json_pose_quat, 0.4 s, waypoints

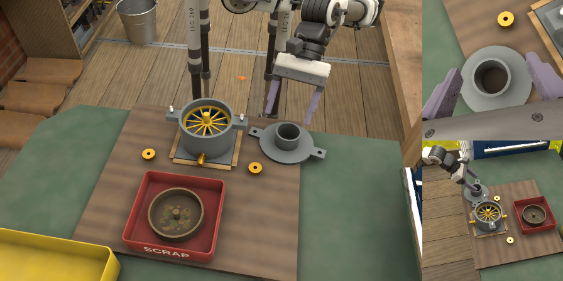R 652 119 109, 63 -23 -74, -34 -94 0, 76. Camera 1198 7 665, -64 -7 -77, -7 100 -3
{"arm": {"position": [0.652, 0.119, 0.109], "rotation": [0.064, 0.918, -0.163, 0.357], "gripper": 0.076}}

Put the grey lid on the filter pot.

{"arm": {"position": [0.652, 0.129, 0.092], "rotation": [0.068, 0.916, -0.171, 0.355]}}
